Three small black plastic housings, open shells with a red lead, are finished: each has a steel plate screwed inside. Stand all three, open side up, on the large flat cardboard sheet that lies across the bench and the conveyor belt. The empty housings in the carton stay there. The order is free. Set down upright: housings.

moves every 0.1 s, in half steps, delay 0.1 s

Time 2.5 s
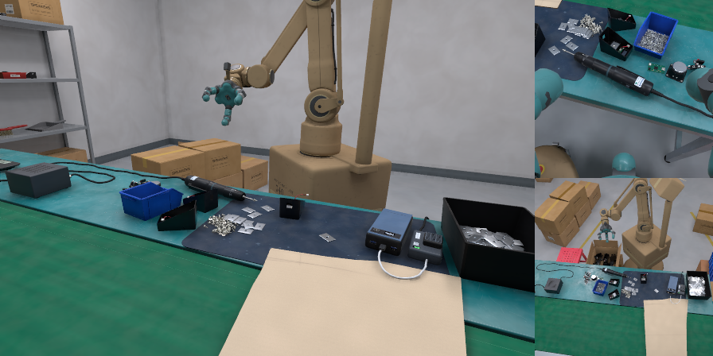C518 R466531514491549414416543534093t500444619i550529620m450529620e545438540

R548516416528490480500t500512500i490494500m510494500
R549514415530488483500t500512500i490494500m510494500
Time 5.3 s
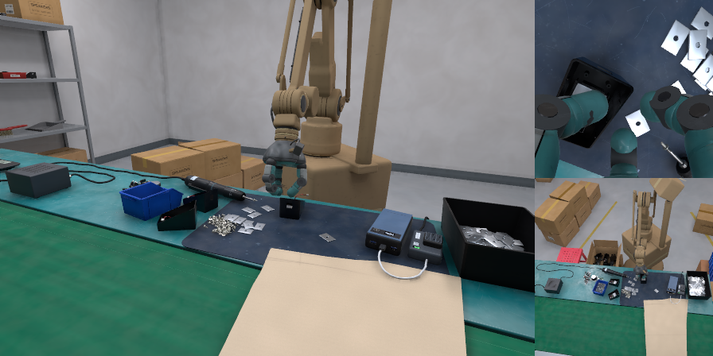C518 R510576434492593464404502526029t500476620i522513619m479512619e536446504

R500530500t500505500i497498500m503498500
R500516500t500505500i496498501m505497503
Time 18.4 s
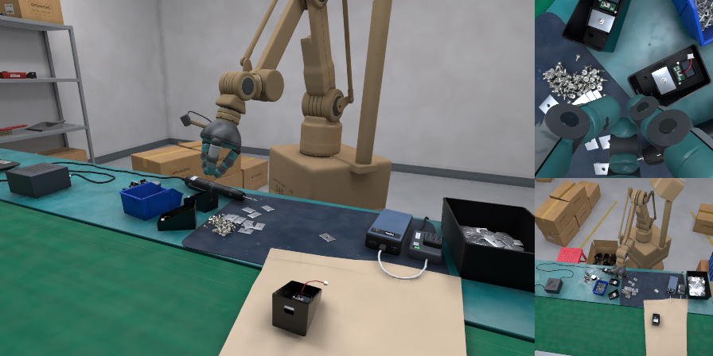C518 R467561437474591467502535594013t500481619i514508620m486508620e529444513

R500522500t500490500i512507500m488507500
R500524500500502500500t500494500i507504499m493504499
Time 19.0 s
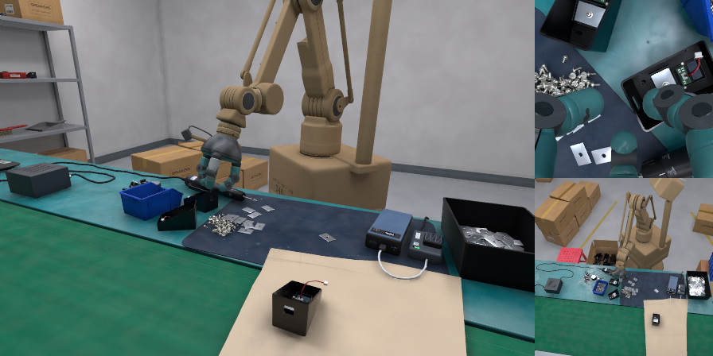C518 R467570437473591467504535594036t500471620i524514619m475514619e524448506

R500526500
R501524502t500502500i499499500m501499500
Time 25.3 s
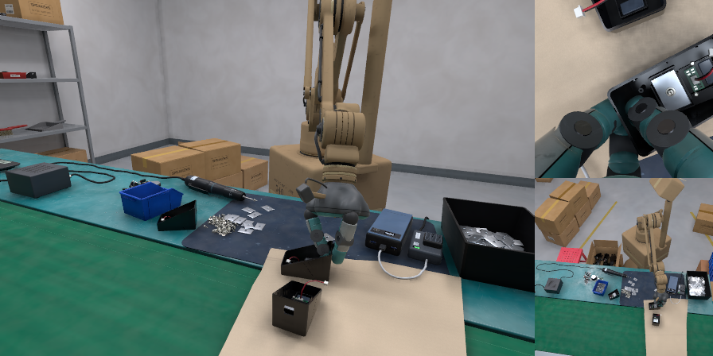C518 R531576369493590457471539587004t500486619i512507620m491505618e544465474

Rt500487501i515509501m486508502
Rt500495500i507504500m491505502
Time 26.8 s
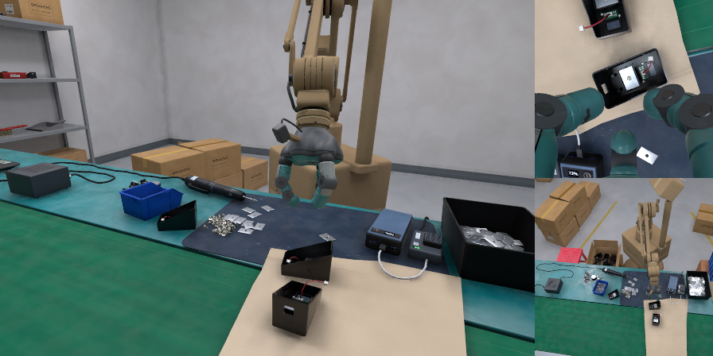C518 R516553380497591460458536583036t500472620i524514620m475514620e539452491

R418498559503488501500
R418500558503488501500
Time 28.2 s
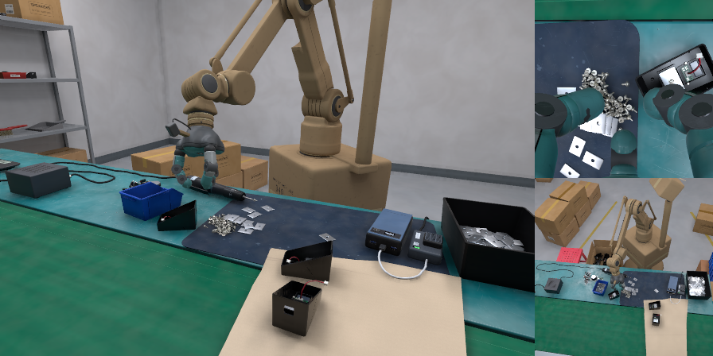C518 R462563418503590456438536570036t500472620i524514620m475514620e517452502

hold
R500500500
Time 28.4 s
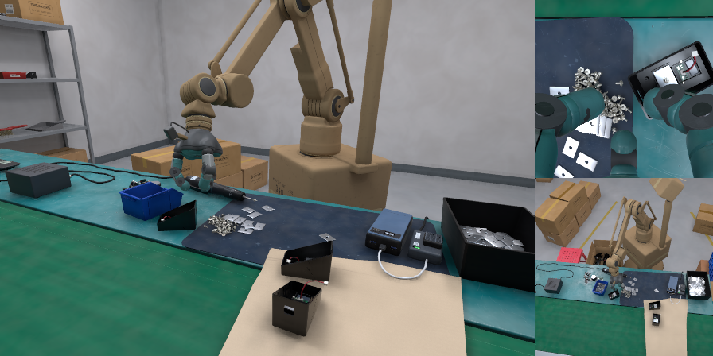C518 R462563418503590456439536570036t500472620i524514620m475514620e517452502

hold
R500502500
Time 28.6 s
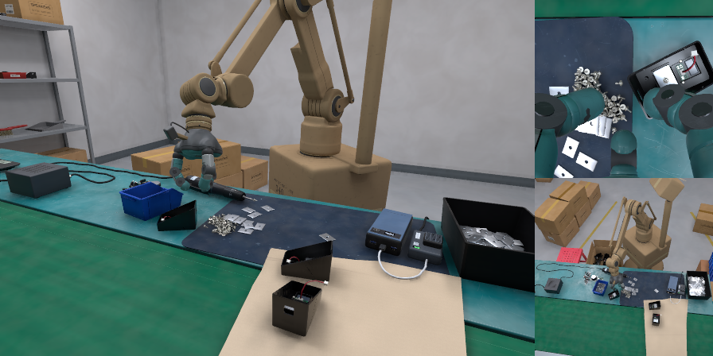C518 R462563418503590457439536570036t500472620i524514620m475514620e517453502

R499518498
R498538494
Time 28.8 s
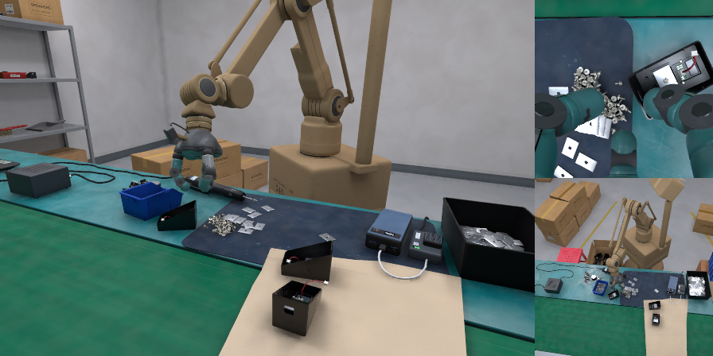C518 R462564418503590456439536570036t500472620i524514620m475514620e516453501

R497550493
R498552496t500502500i498499500m502499500
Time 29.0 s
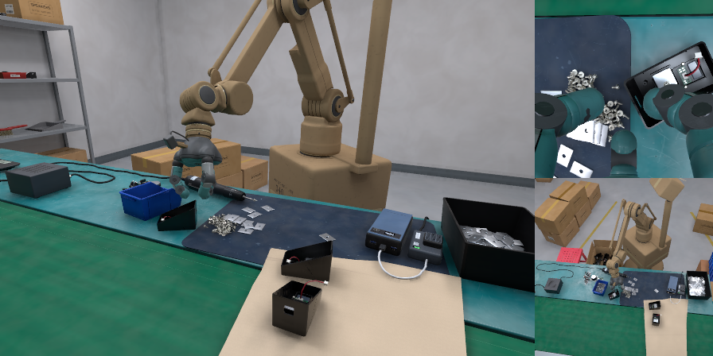C518 R462570417503590456439536570036t500472620i524514620m475514620e513456498

R499542498t500506500i495497500m504497500
R500530500
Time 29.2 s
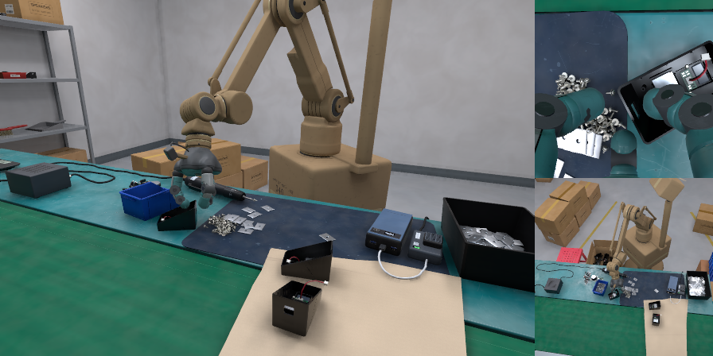C518 R461575417503590456439536570033t500474620i523513620m476514620e511459496

R501514502t500506500i495497500m505497500
Rt500506500i494496503m505497501
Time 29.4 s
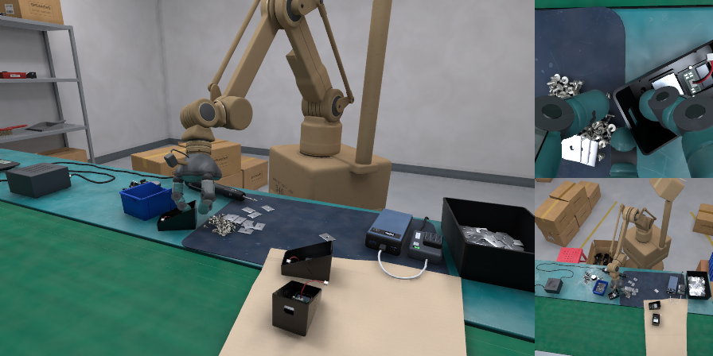C518 R461577417503590456439536570026t500477620i520512620m479512620e510460495

R500500500t500506500i494496503m506497503
R500500500t500506500i493496500m507496502
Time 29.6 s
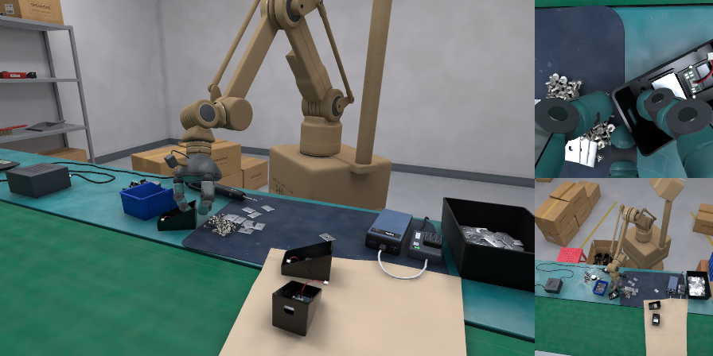C518 R461577417503590457439536570021t500481620i519511624m481511622e510460495

Rt500506499i493496497m507496499
Rt500506500
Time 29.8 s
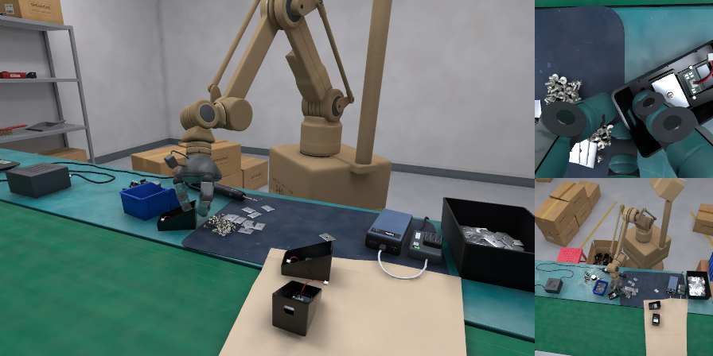C518 R461577417503590457439536570011t500485620i514508622m485509623e510460495

Rt500506499m505497497
Rt500506499m502499499
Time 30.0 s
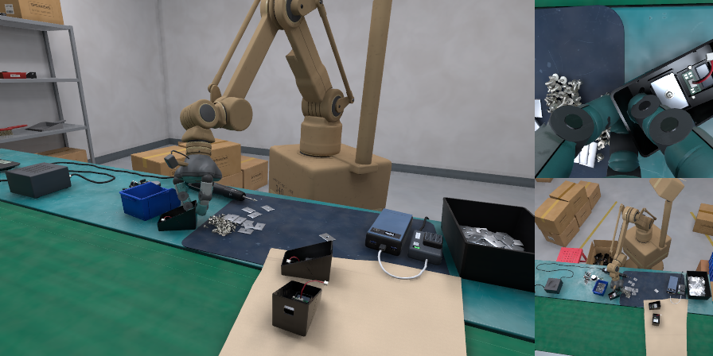C518 R461577417503590457439536570006t500487621i513507621m489506621e510460495

Rt500505498i500500501m502499499
Rt500504498i502501501m503498498
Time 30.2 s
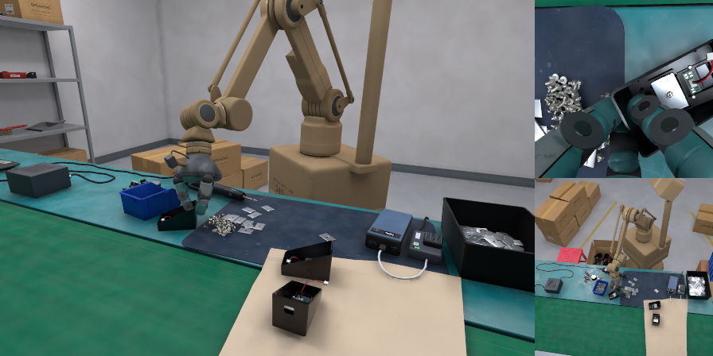C518 R461577417503590457439536570004t500490620i513508622m490506620e510460495

Ri502501501
Rt500503498i495497497m507496495
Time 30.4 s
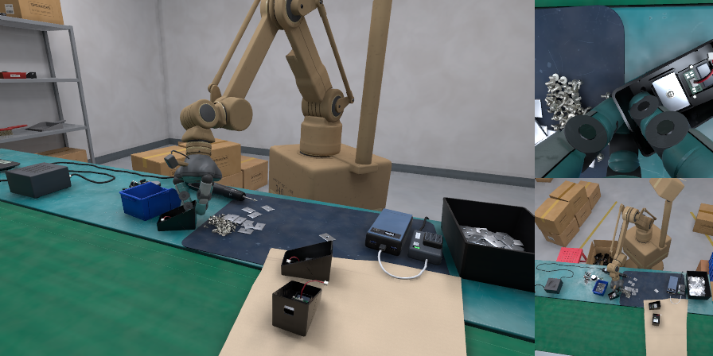C518 R461577417503590457439536570003t500490619i513508622m491505620e510460495

Rt500506496i492495495m510494492
hold
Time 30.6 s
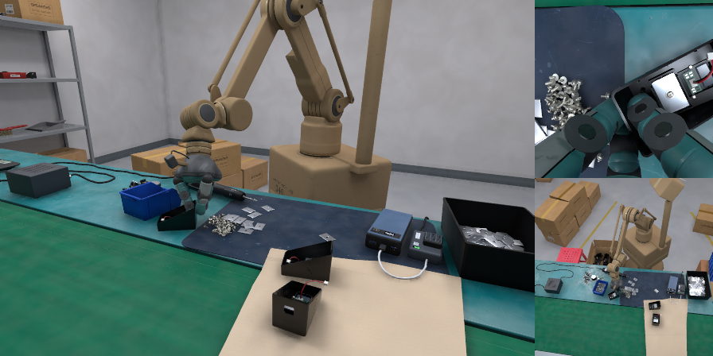C518 R461577417503590457439536570001t500491619i512507621m491505619e510460495

Rt500508495i491495494m512493491
Rt500509494i490494492m513492489
R500498500t500510494i489494492m514492488
R500490500i489494492m514492488
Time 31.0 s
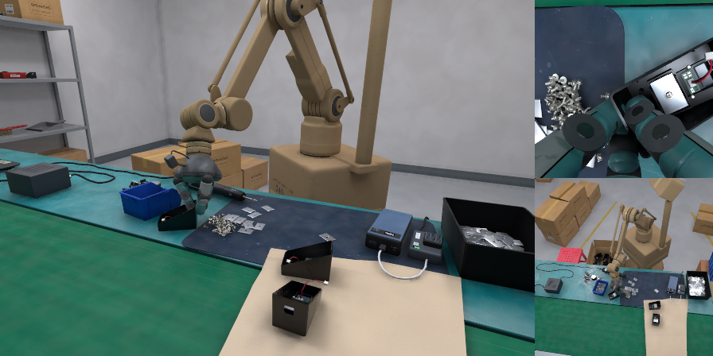C518 R461577417503590457439536570000t500491619i511506620m492505619e510460495

R501480502t500510493i489493491
R501470502t500510493i488493491m515492487
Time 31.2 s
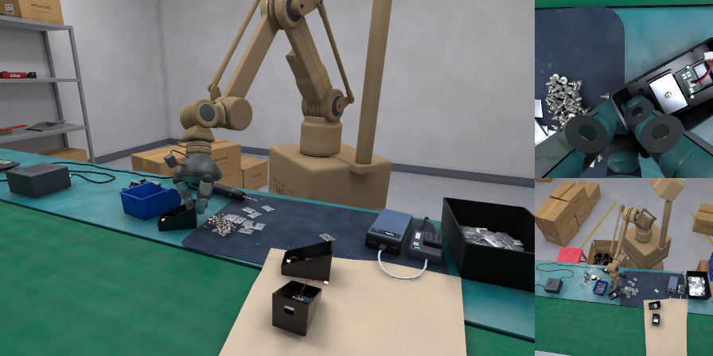C518 R461576417503590457439536570000t500491619i511506620m492505619e511459496

R500460500
R500450500t500511492i488493490m515491486
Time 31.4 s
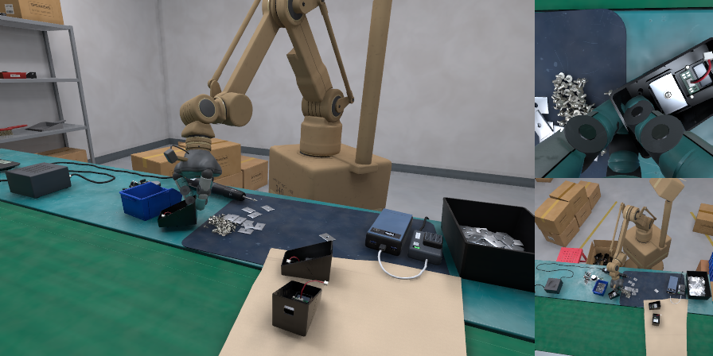C518 R461571417503590457439536570000t500491619i510506620m492504619e513457497

R500444500i488493490
R500444500i487493489m516491485
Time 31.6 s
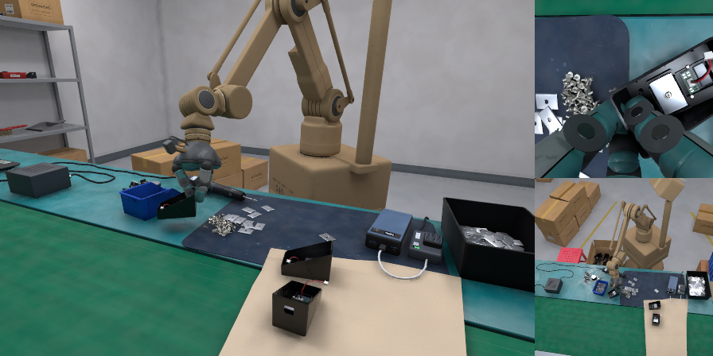C518 R461566417503590457439536570000t500491619i510506620m492504619e515454500

R500450500t500512491i486492488m517490484
R501470502i486492488
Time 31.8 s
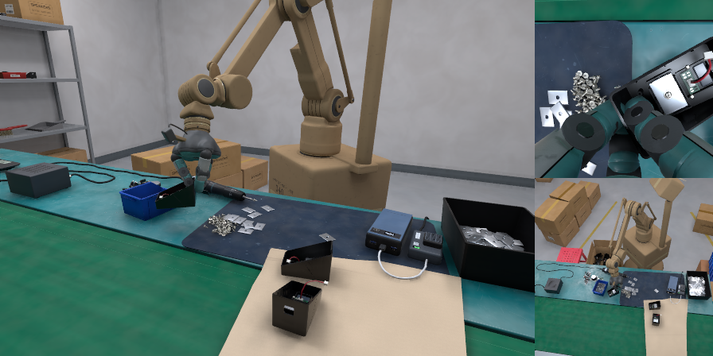C518 R461560417503590457439536570000t500491619i510506620m493504619e518452503

Rt500513491i486492488
Ri485492487m517490483
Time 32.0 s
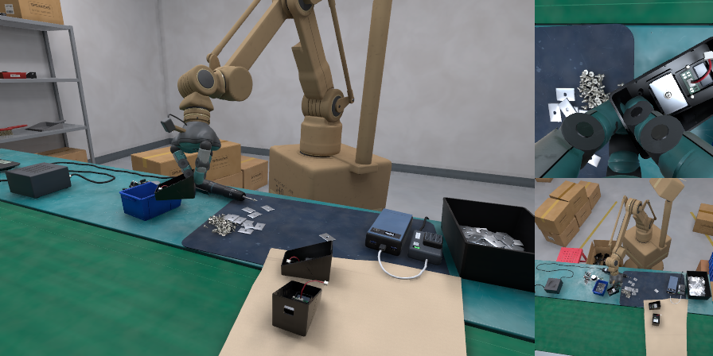C518 R461558417503590457439536570000t500491619i510506620m493504619e518451503

Ri485491487m518490483
R503498497t500513490
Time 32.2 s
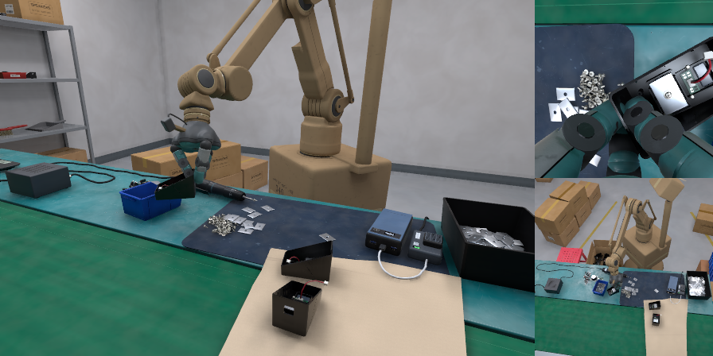C518 R461558417503590457439536570000t500491619i510506620m493504619e518451503

R516490487498502501500
R533484476
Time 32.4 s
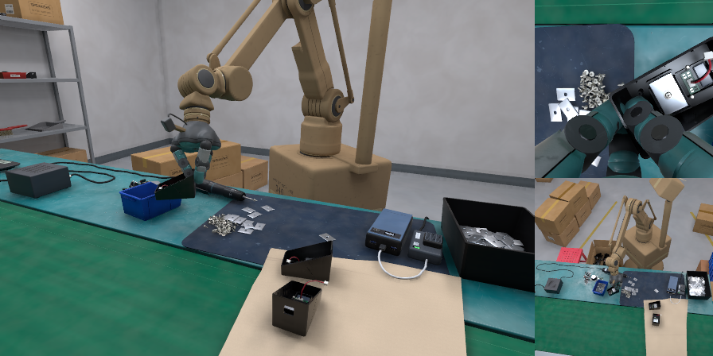C518 R462558416503590456439536570000t500491619i510506620m493504618e519451503

R554480463501502502500
R566480451501504502500
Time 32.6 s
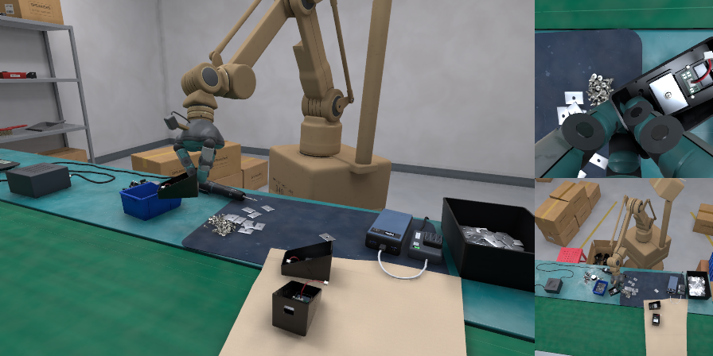C518 R466556413502590456439536571000t500491619i510506620m493504618e522450503

R578484442500506500500
R581490439500506500500
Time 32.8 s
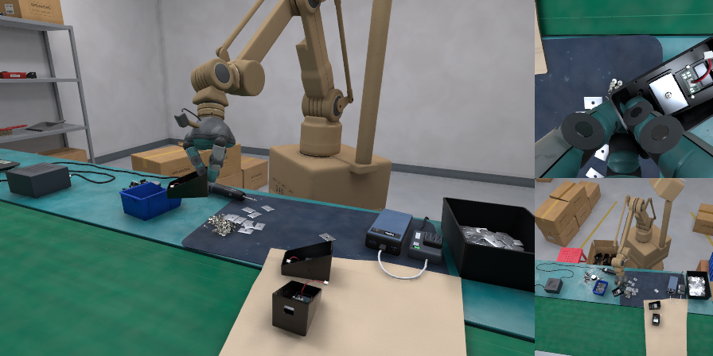C518 R477554406501590457441535572000t500491619i510506620m493504618e526449502

R584494435500504500500
R585498437500504500500
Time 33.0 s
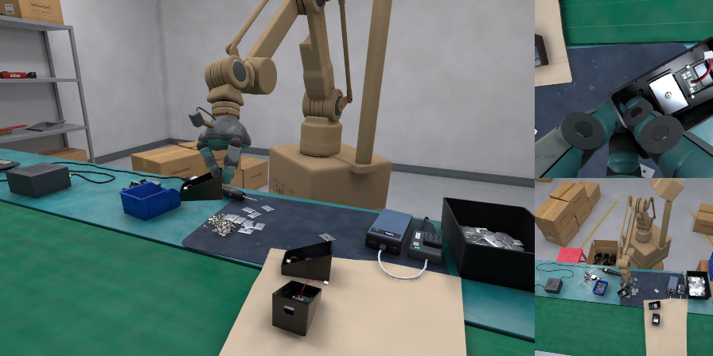C518 R484553400500590457442535573000t500491619i510506620m493504618e529449499

R583500438501506502500
R585500437501506502500
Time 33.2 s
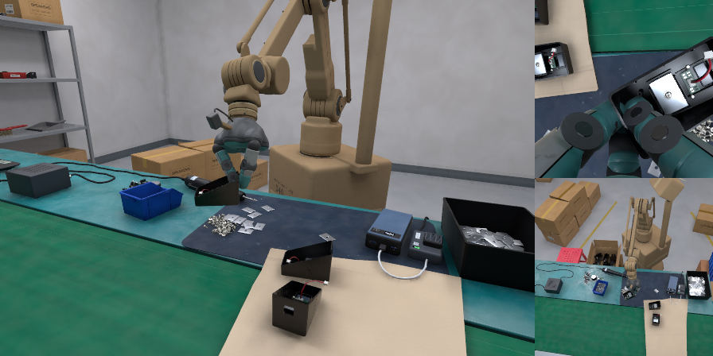C518 R493553393499590457443535575000t500491619i510506620m493504618e532450496

R586500436500506500500
R585498437
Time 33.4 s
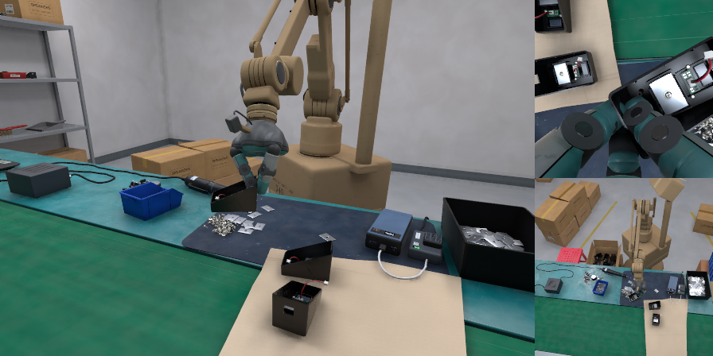C518 R502553386497591458445534576000t500491619i510506620m493504618e535451493

R583498438500504500500
R583498438500506500500
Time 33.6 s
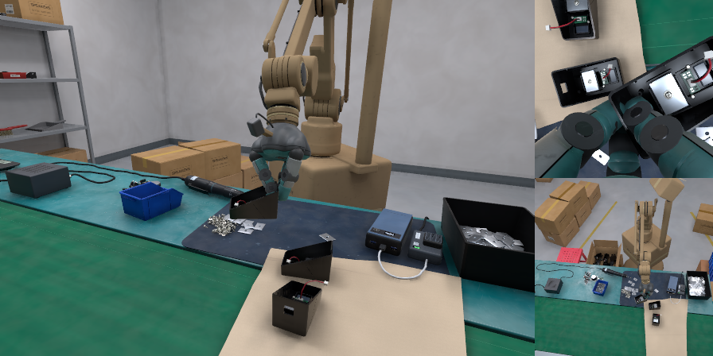C518 R512553379497591458446534577000t500491619i510506620m493504618e538453489

R585498437500506500500
R585500437500506500500
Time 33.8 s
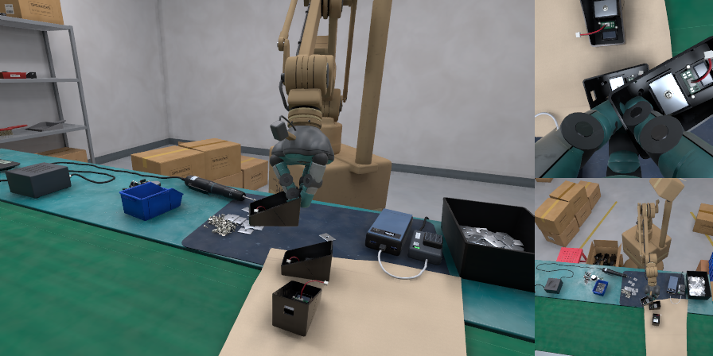C518 R521553372495591458448533579000t500491619i510506620m493504618e542455485

R585500437498504501500
R585500437498504501500
